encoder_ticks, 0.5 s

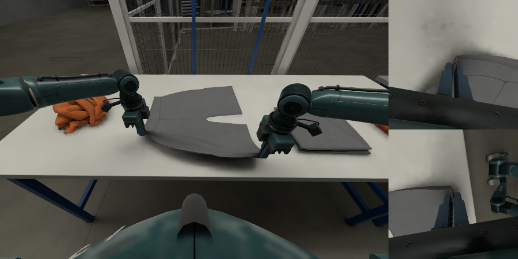R joints 96 56 -106 116 88 -78 -30, 407 -229 884, 1 1 -100, -100 0 -1, 5. L joints 93 37 -105 84 94 -77 -44, 524 206 866, -1 0 -100, 100 -1 -1, 6. Torso joints 360. Base. Head 0 45. Camera 111 0 1290, 71 0 -71, 0 -100 0
3145,2683,843,3368,3052,1157,1709,5,3102,2473,852,3006,3112,1170,1543,6,360,0,0,2048,2049,2559

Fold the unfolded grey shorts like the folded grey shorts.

3208,2728,856,3453,3098,1111,1743,0,3148,2538,834,3153,3113,1163,1620,4,359,0,0,2048,2049,2560
